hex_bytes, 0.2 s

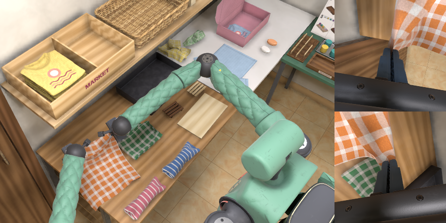R -222 1467 976, -31 86 39, -54 -50 67, 2. L -405 1468 827, -32 86 39, 55 50 -67, 2. Base. Camera 2474, 3 80 61, 100 -4 0

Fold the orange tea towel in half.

7FC7AA82F800800800FE180584A821800800800FBE800800800
